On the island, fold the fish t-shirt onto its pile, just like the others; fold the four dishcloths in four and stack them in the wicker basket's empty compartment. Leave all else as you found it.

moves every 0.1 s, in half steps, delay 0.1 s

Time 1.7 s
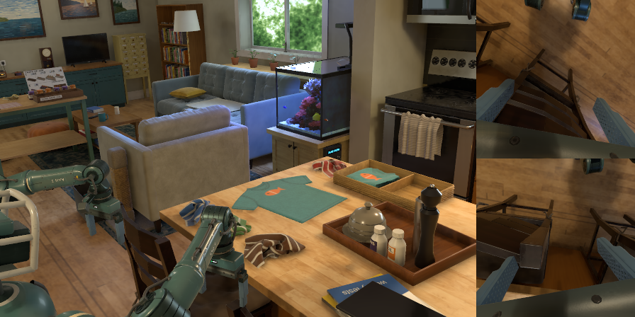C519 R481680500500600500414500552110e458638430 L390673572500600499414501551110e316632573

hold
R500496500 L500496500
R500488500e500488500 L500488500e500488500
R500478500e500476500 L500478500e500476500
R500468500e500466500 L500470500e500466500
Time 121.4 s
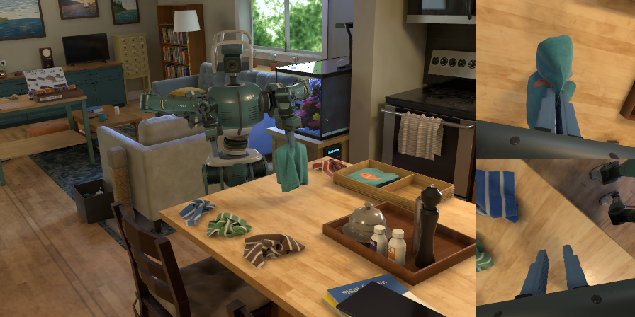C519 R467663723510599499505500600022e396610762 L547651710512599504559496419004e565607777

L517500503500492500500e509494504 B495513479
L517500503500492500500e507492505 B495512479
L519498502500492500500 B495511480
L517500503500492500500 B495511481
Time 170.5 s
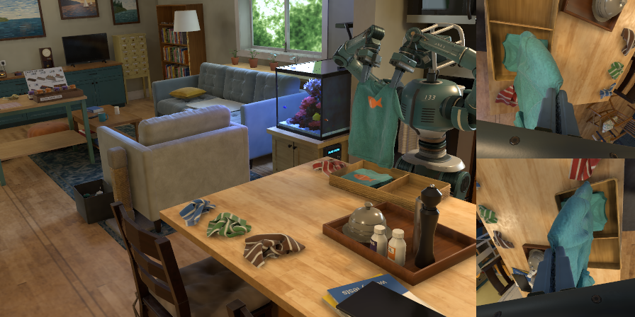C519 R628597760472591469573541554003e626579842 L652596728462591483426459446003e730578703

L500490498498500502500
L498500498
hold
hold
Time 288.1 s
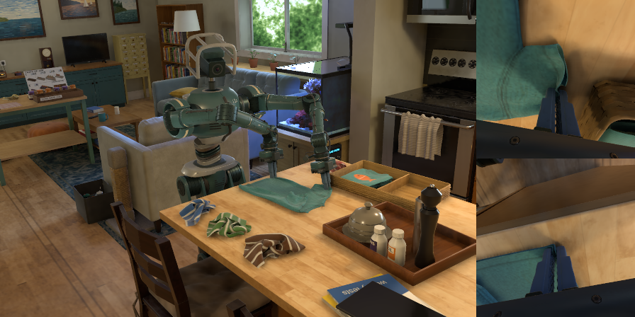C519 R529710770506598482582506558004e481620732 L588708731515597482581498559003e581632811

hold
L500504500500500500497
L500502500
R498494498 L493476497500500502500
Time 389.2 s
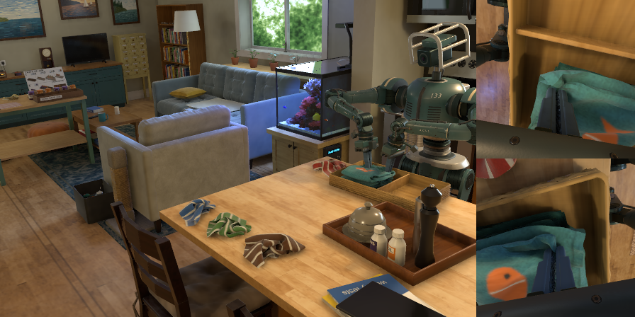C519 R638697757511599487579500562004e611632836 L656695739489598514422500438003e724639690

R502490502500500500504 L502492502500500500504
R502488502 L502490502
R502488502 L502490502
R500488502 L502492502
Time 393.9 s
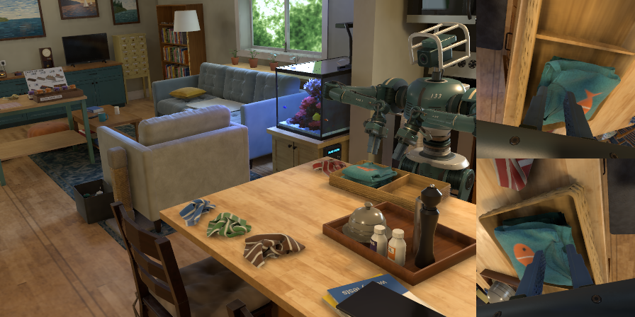C519 R643683768475590464579541547030e610623846 L664682742460590484435459436024e728631689

R481480516506526487500 L494472491510478488500e489476506
R479478518506526489500 L495472493510478490500
R479480518506526489500 L495474493510478490500
R481480516506526487500 L496474491508476490500
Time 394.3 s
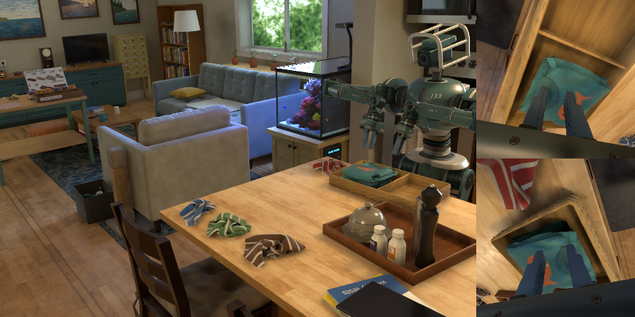C519 R639678772477594473590531531030e611621850 L663675740470594485445470422024e726627690

R481480516506524487500 L494474491508476488500
R479480516508524488500 L495472493510478488500
R481478516508526488500 L495472493510478490500
R481480518506526489500 L495474493508478490500
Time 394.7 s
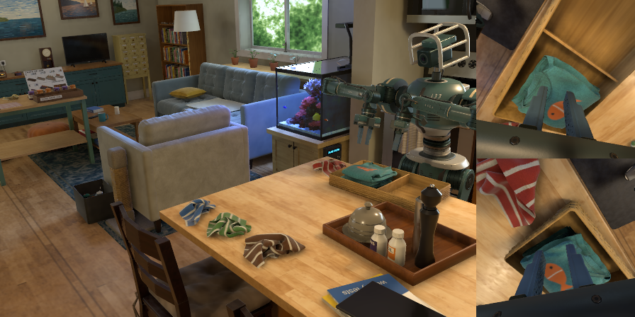C519 R634673776482597482597520514030e611619853 L662669738480597487457480412024e723624691

R476490523506528489500 L491474498506474491500
R472498526506530491500 L486476503507470493500
R470502526504532491500 L483476505507468495500
R473502528504532491500 L485476505507468493500
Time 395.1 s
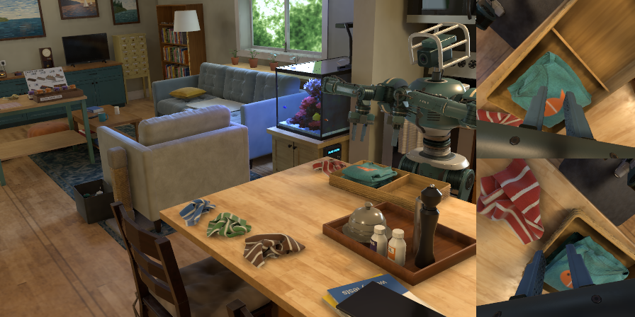C519 R628672781487599489599512492030e611620858 L659663739489599489477487404024e719621694

R471502528506532491500 L485476507507468493500
R473502528507530493500 L485478505507468495500
R473502528505530493500e504498522 L485478505507468495500e485482515
R473502528504532491500e504500522 L483476505507470493500
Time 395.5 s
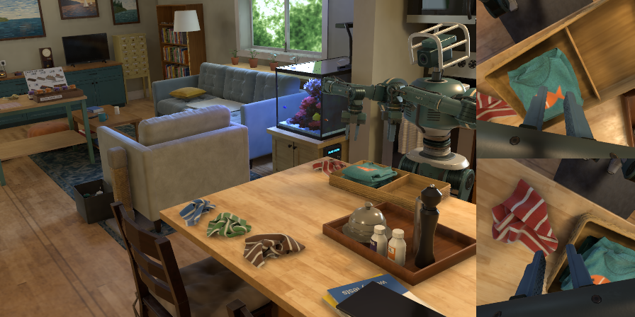C519 R622673787492600496595507469030e612620863 L656658740496600493501493400024e715618698

R471502528506532491500e503500518 L483476507507470493500
R472502526506530491500 L483478507507468495500e487476517
R472500526504532491500 L485478505507468495500e491466518
R473500528504532491500 L485474505507470493500e489472518
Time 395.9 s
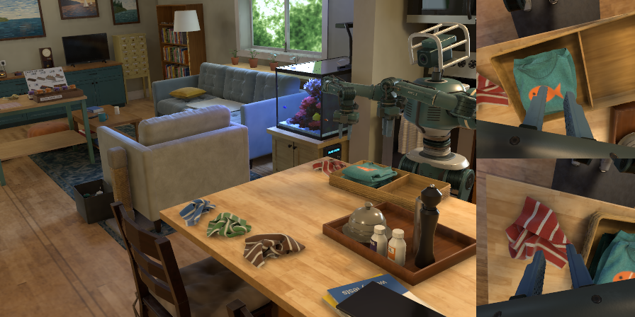C519 R616673793499600502585502447030e612621867 L652653741502600498525497403024e711612702

R473502528507532493500 L483474507507468493500
R476502523507528493500 L485478507507470495500
R484502513503518495500 L491488504506482497500
hold
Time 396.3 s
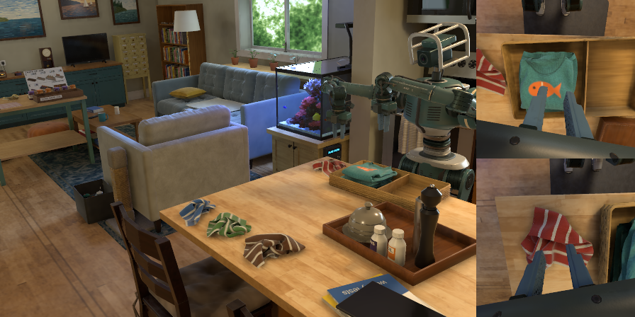C519 R611673798505600505572500431030e613622870 L649648743506600503544500410024e709610705

L500500500
hold
hold
R500498500 B500498500
B500493500
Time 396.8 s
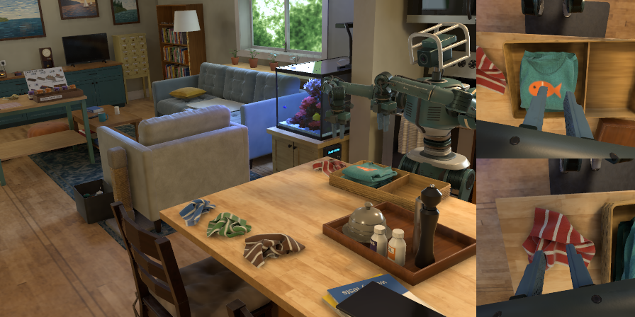C519 R611673798505600505572500431030e613622871 L649648743506600503544500410024e708610705

B501488500
L498500502 B501483500
B501478500
B500474500
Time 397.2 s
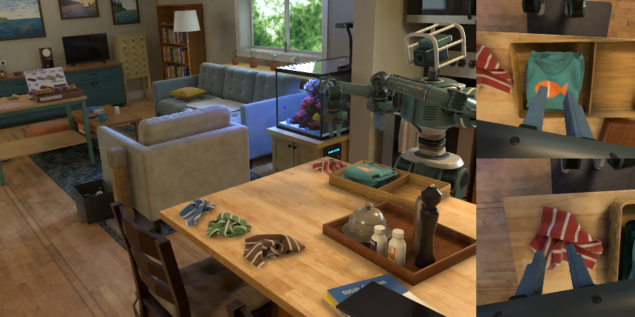C519 R606673804505600505572500431030e608622876 L644648748506600504544500410024e704610711

B501471500
B501469500
B501466500
B501465499
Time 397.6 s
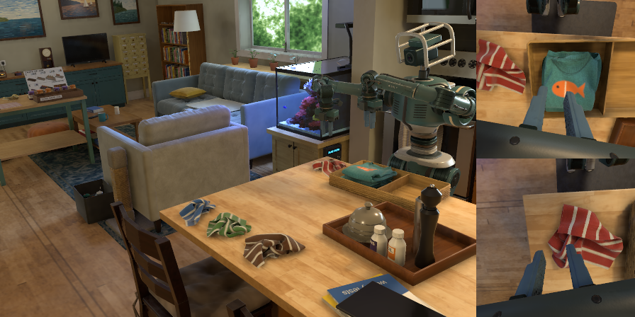C519 R597673815505600505572500431030e599622887 L635648759506600504544500410024e695610721

B501464499
B501464500
B501465500
B501466500
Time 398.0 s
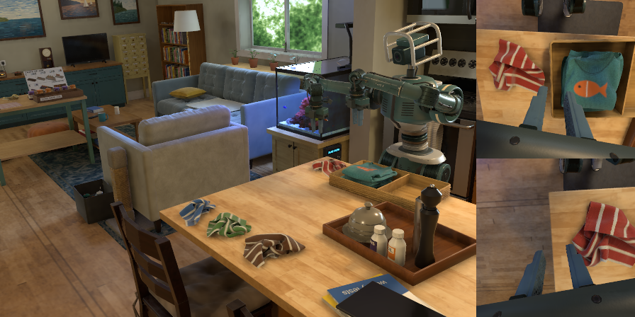C519 R587673827505600505572500431030e589622899 L625648771506600503544500410024e685610734

B501469500
B501472500
B501475500
B501478500
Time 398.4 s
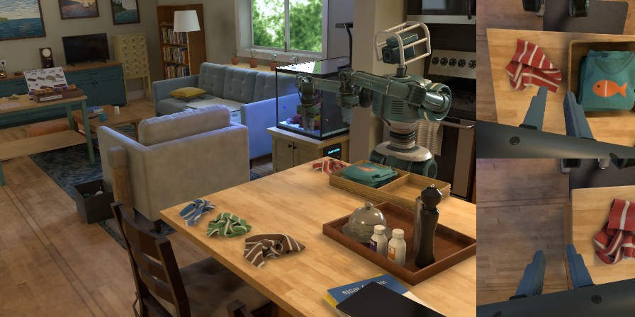C519 R579673837505600505572500431030e581622909 L617648781506600503544500410024e676610744

B501483500
B500488500
B500493500
hold
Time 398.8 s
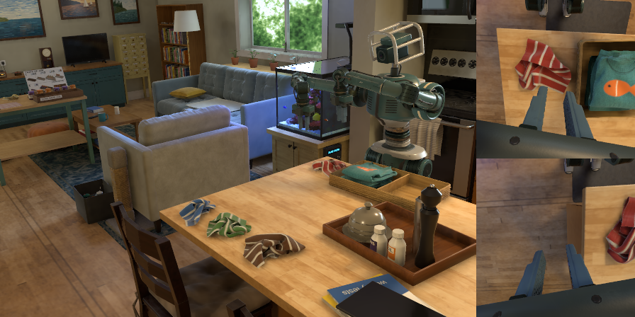C519 R575673842505600505572500431030e577622914 L613648786507600503544500410024e673610748

hold
L500502498500502500506
R502502498498498498500 L497504496500512502500
R503502493495496497500 L495510497498524502500
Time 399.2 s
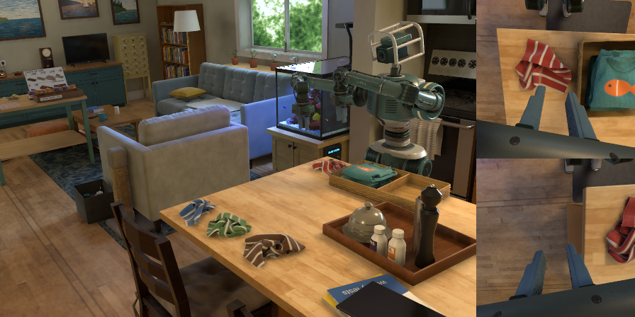C519 R575673841505600504572499431030e577622914 L613648785506600503540501409030e673611748

R504502491493496497500 L495512495498530502500
R506504491493498497500 L495512493501532504500
R505504493493498497500 L495512493501530504500
R505502493493496497500 L495512493499530504500
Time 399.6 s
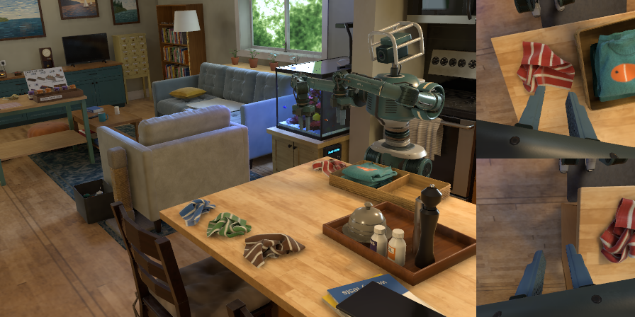C519 R576674839507600499574494433030e577623914 L611651784504600502518501402030e672613747

R505502493493496497500 L495512495499530504500
R505504493494496499500 L495512495498530502500
R505504493494496499500 L495512493498530502500
R505502493495496497500 L493512493499528504500
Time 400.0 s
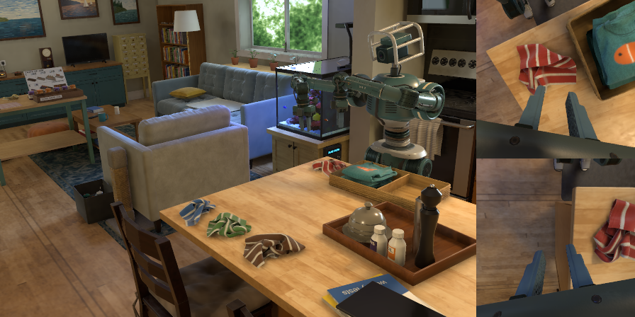C519 R577675838509600495576490436030e577624915 L610654783502600500495500400030e672615746

R504502491495496497500 L495512495499528504500
R504504491493496497500 L495512495500530502500
R506506491493496495500 L495512493500530502500
R506508491495498493500 L496514491500530502500e503504495
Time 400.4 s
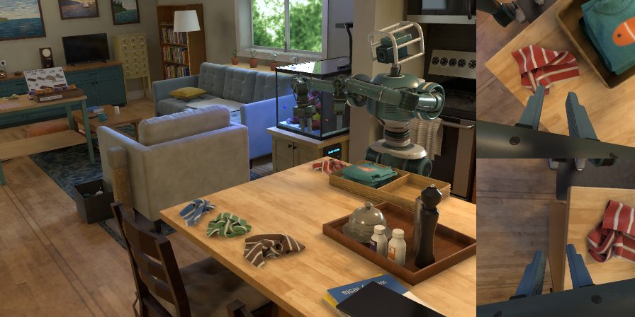C519 R579675836512599491578485439030e577625916 L609657781500600500472500404030e672618745

R506508489495498493500 L498514490500530500500
R506508489495496493500 L498514490498530500500
R506508489496496493500 L498516490498530500500
R506508489496496493500 L498516490500530500500
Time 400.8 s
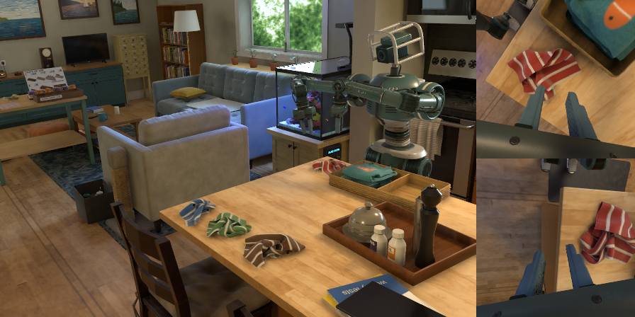C519 R580677833517598488578479441030e577626915 L609660779500600500450500413030e673620744

R506508489495496493500 L498514490500530500500
R506510491495496493500 L496514491500530500500
R506508491495498493500 L496516491500528500500
R506508489495496493500 L498516490500528500500
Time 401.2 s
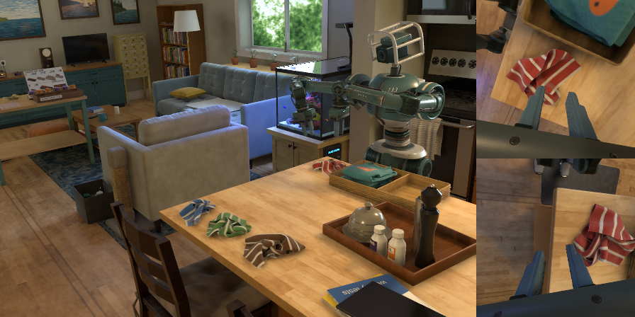C519 R581679831523596484578472444030e577628914 L608663777500600500432500427030e673622744

R506508489495496493500 L498514490498530500500
R506508489495496493500 L496514491498530500500
R506508491495496493500 L496516491500530500500
R506508491496498493500 L498516490500530500500
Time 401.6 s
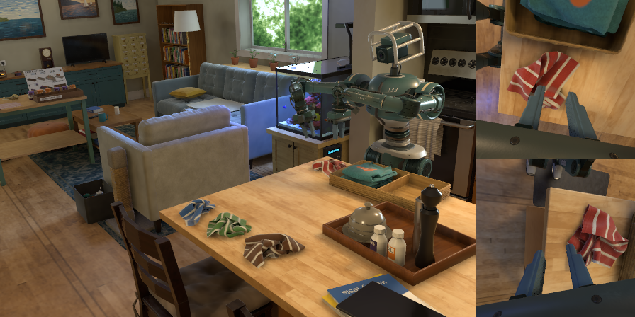C519 R583681829529594481578466448030e576630913 L607667775500600500417500445030e673625743

R508508488497498494500 L498514490500530500500
R508508488495496495500 L498514490500528500500
R506508491495496493500 L498514490500528500500e504502497
R506508491495496493500 L496516491498530500500
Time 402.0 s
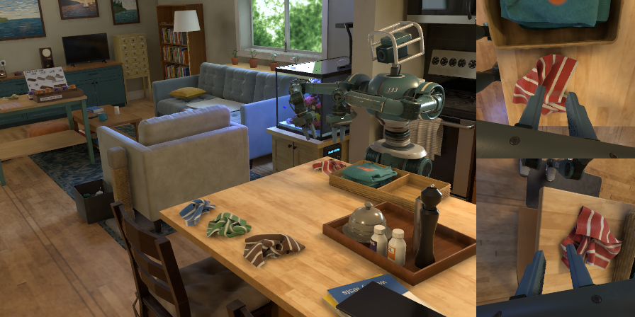C519 R584683826534592479577460451030e576632912 L607670773500600500406501465030e674626742

R506510489495496493500 L496516491498532502500
R506510489496498493500 L495516493500534500500
R506510489496498493500 L494516491500534500500
R506510489495496493500 L494516491500534500500
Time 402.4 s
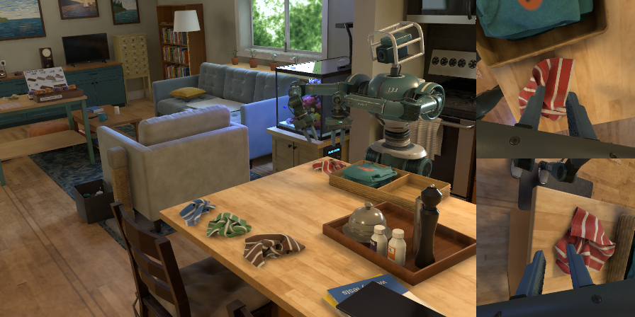C519 R585685824539589477576454454030e576634911 L606674771500600500401500490030e674628742

R506510489495496493500 L496518491500532500500
R506510489496498493500 L494518491500532500500
R506510489496498493500 L494516491498534500500
R508510488496498493500e498504490 L494516491498534500500
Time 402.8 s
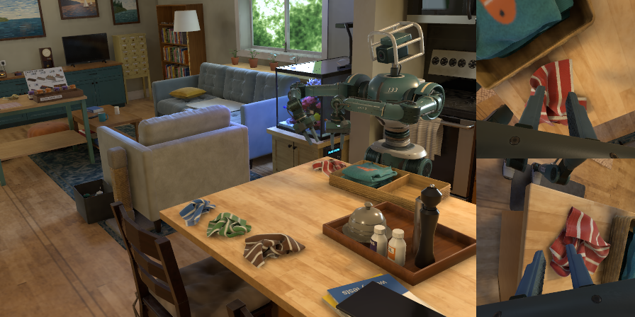C519 R587687821545586475574448457030e575636909 L605677769500600500401500516030e674631742

R506508491496498493500e498502492 L494516491500534500500
R506508489495496493500 L494516491500534500500
R506510489495496493500 L494518491500532500500
R506510489496498493500 L494518491500532500500
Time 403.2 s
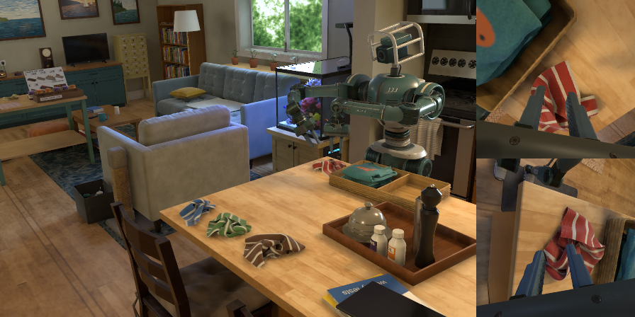C519 R588689819550582473572443461030e575637907 L603681766500600500409500541030e673633742

R506510489496498493500 L496516491500534500500
R506510489496496493500 L494516491500534502500e500502500
R506508491496496493500 L494516491500534502500
R508510490495498493500 L494516491498534500500
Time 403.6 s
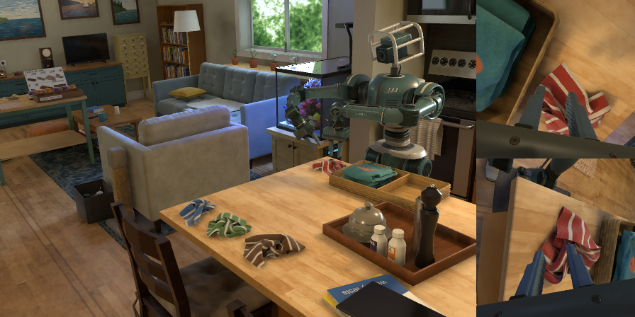C519 R590691817556578472570438464030e575640905 L602685764500600501422500563030e673634742

R508514490 L495524497500532500500
R510516490500500498500 L495528507500532502500
R512516489 L496530509502532502500
R513516491 L496530509502532502500
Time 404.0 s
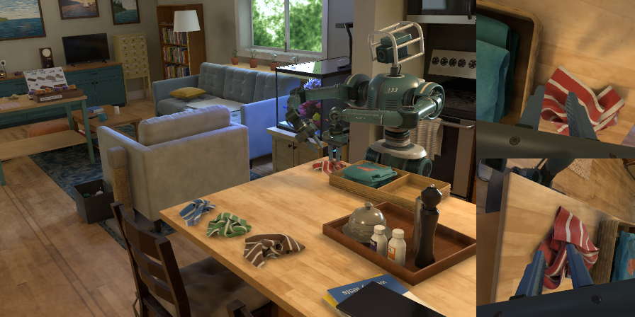C519 R592695814557577471568436465030e575642903 L601691765500600501441499580030e673637743

R511518492 L494530509500530502500
R511518492 L496530509500530502500
R511516492 L495530507502532502500
R511514492 L495528507502528502500
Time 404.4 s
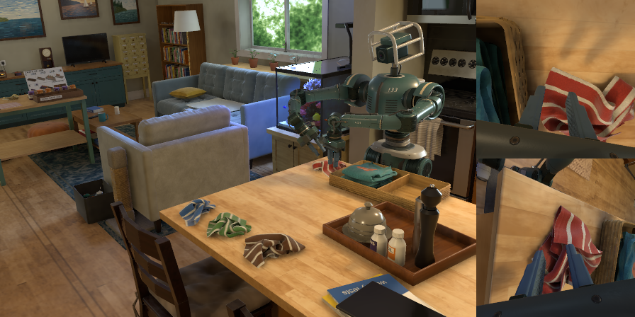C519 R594698813557577471568436465030e575644901 L600697767499600503462497592030e672641744

R507510495 L497518505500518500500
L500506502500506500500
R500500500
hold
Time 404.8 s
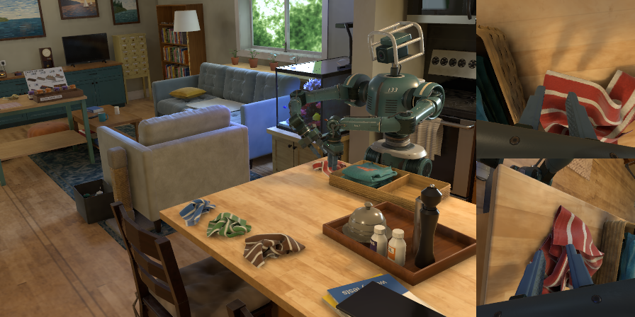C519 R595700812557577471568436465030e575644901 L600700767499600503469497595030e672642744

hold
hold
hold
R498500500 L498500500
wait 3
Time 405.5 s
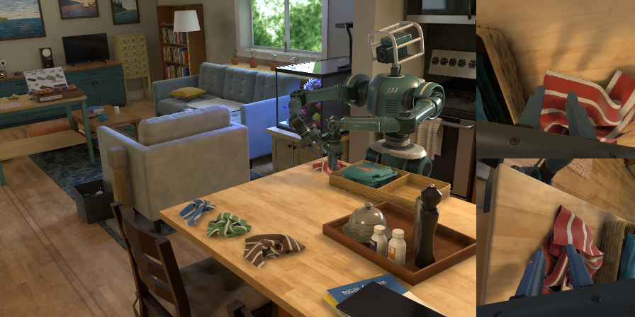C519 R595700812557577471568436465030e575644901 L600700767499600503469497595030e671642745

R504504499500500502504 L500506498500502500500
R508510498503498504500 L499514496500506500500
R507512496503498506500 L499518494500506500500
R507512496503500506500 L497518494498506500500
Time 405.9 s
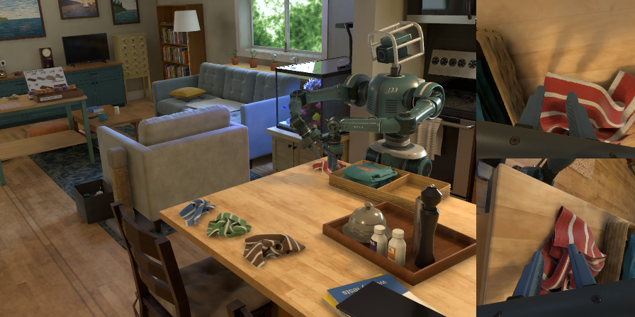C519 R596701811556579473570438465034e575645900 L599702767499600503472497596030e671644745

R508512498503500506500 L497518494498506500500
R509512496503498506500 L497518494500506500500
R509510494 L499516496
R509506496 L500516500e500498500
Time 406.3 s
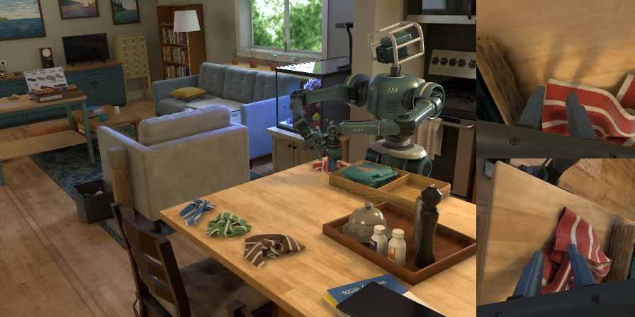C519 R598704811553581475573441465034e575645898 L599706766499600503476497597030e671645745

R509504496 L500516500e500500500
R509504496e499496496 L500514500
R513504493e499494496 L500512500
R517500493 L500510500
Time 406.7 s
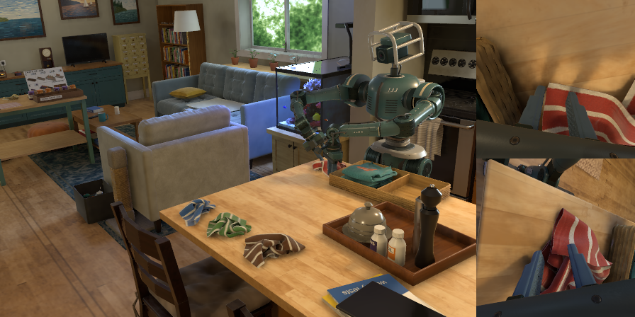C519 R601705810553581475573441464034e574644897 L599709765499600503476497597030e671646745

R519500492 L500510502
R517500491 L500510502
R509500494 L500512502
hold
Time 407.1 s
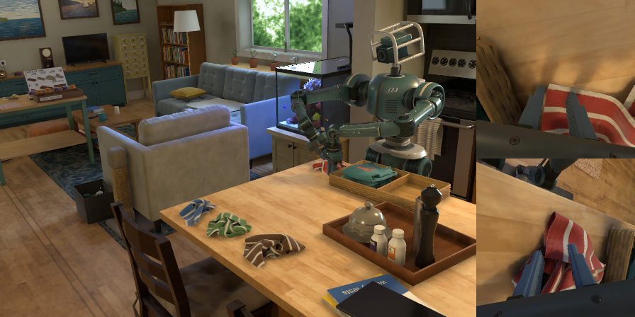C519 R604705808553581475573441465034e574645895 L599710765499600502476498597030e671646746

hold
hold
hold
hold
R500502498500500500493 L500512502500500500493
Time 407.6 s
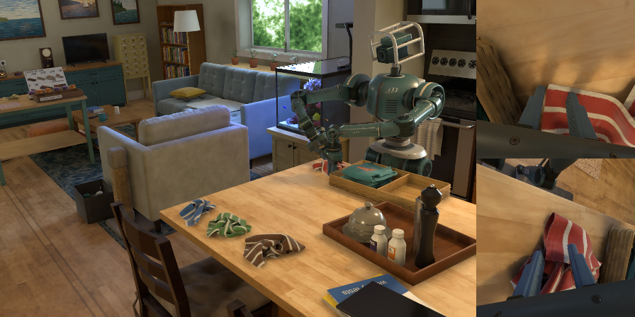C519 R604704808553581475573441465034e574645895 L599710765499600502476498597030e671646746

R500504498 L499512504
R502504498500500500493 L499512506
R502504498500500500493 L500512502502500498493
R502504500500500500493 L501512504
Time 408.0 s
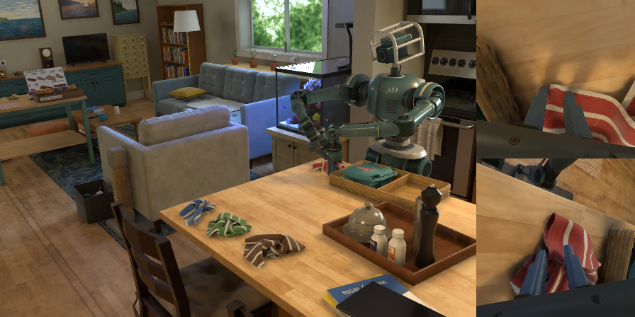C519 R605705808553581475573441465020e574645895 L598710767499600503476497597017e670646746

R500504500500500500493 L500510500500500500494
R500504498500500500494 L500510502
R502502498500500500495 L502510502498500498496
hold
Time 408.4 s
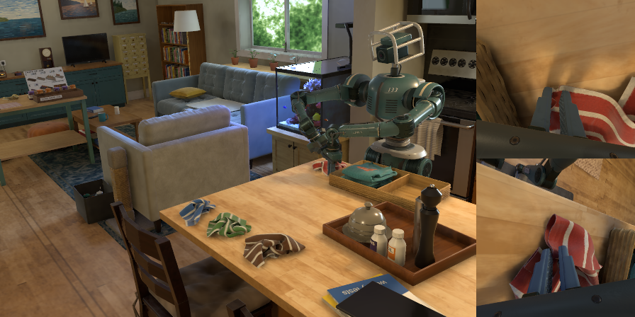C519 R605706808553581475573441465008e574645895 L598709767499600503476497597008e670646746

R500502500500500500497 L502512498500498498497
hold
R498500498500500500497 L503512495500500498497
R498500498
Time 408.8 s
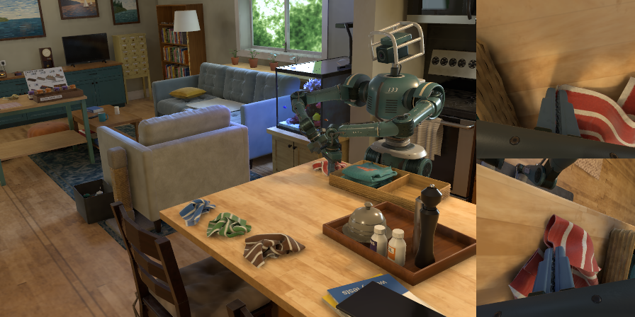C519 R605706808553581475573441465002e574645895 L598709767499600503476497597003e670646746

L502512498
R500498500500500500504 L502508498500500498504
R498484500 L502494498
R496468501 L500478500
R498460502 L498462502
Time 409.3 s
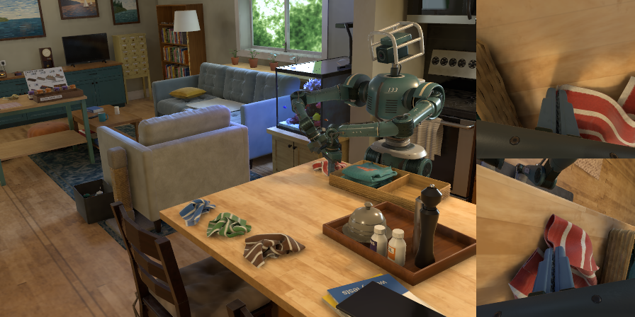C519 R605703808553581474573441465002e574644896 L598708767500600503476497597003e670645746

R501464504 L498462502
R500478502 L500476500
hold
hold
